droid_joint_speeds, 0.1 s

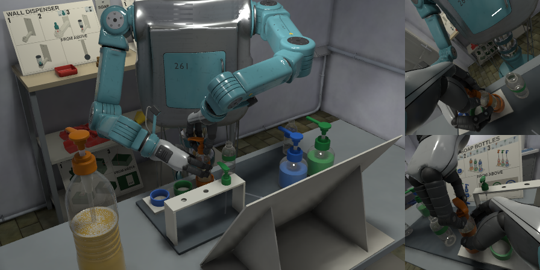R joints 31 12 -21 93 68 -72 18, 471 1 84, -40 72 -57, 89 46 -5, 37, tips 13 20 124, 24 73 125, 7 72 126. L joints 91 9 -88 62 121 -88 -90, 466 5 134, 1 1 -100, 78 62 1, 14, tips 10 -31 123, 24 -58 125, 6 -62 125. Torso joints 312. Base. Camera 1445 -40 707, -88 4 -48, 6 100 -2

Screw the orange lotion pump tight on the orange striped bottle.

[0.01, 0.00, 0.00, 0.02, -0.01, -0.01, 0.02, 0.53, 0.000, 0.000, 0.000, 0.000, 0.000, 0.000, 0.000, 0.000, 0.000, 0.15, 0.78, -0.28, 1.33, -0.42, 1.57, 2.23, 0.99, 0.014, -0.023, -0.011, 0.000, 0.000, 0.000, 0.000, 0.012, 0.001, -0.004, 0.000, 0.000, 0.00]
